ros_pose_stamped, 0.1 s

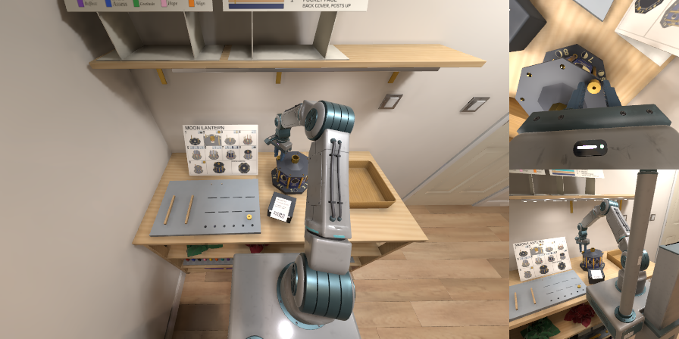R 670 8 155, -1 0 -100, 80 60 -1, 34. Base. Head -1 49. Camera 2 149 812, 66 -1 -75, -1 -100 0
pose: {position: {x: 0.6698, y: 0.0083, z: 0.1554}, orientation: {x: -0.449, y: -0.893, z: 0.002, w: 0.004}}
gripper: {position: 0.0338}
base: {forward: 0.0000, left: 0.0000, turn_left: 0.000}
head: {pan: -0.010, tilt: 0.850}

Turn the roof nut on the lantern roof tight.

pose: {position: {x: 0.6695, y: 0.0078, z: 0.1541}, orientation: {x: -0.212, y: -0.977, z: 0.003, w: 0.006}}
head: {pan: -0.010, tilt: 0.849}
